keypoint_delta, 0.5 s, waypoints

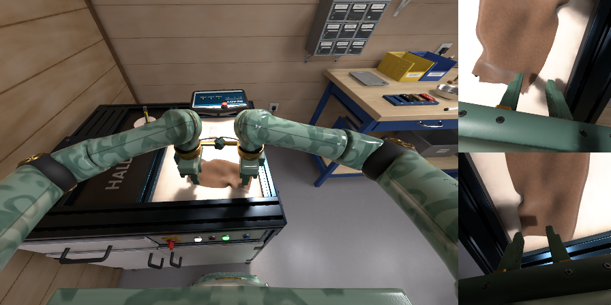R 52 433 276, -2 100 0, 3 0 100, 36. L -106 435 279, 2 100 0, -2 0 -100, 36. Base. Head 0 49. Camera 1387, 0 75 66, 100 0 0

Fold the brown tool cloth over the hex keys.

R502492535505500488505500511 L484492540496499488497500512 B500500500 E500500
